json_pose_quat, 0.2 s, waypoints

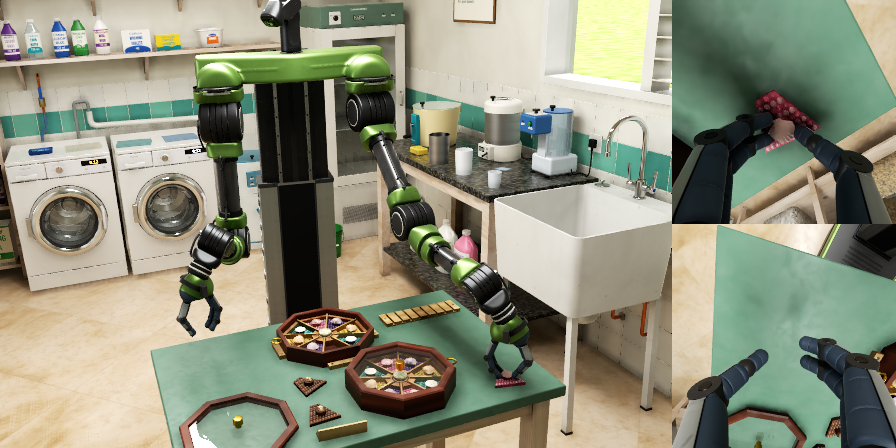R 429 -324 922, -1 0 -100, -51 86 0, 34, tips 0 -26 145, 12 25 146, -12 25 146. L 710 408 846, 0 0 -100, 58 82 0, 21, tips 0 19 145, 12 -21 146, -12 -19 146. Base. Camera 2063 -218 1747, -93 15 -33, 17 98 -4
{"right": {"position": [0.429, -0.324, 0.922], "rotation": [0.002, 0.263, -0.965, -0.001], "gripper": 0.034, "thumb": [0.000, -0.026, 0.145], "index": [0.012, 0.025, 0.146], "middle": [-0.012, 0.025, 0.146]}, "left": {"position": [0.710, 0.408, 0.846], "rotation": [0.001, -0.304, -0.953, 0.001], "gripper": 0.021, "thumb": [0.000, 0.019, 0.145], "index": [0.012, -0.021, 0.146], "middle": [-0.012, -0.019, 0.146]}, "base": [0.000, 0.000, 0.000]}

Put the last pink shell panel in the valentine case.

{"left": {"position": [0.710, 0.407, 0.849], "rotation": [0.002, -0.304, -0.953, 0.001], "gripper": 0.006, "thumb": [0.000, 0.014, 0.143], "index": [0.012, -0.016, 0.145], "middle": [-0.012, -0.014, 0.145]}}
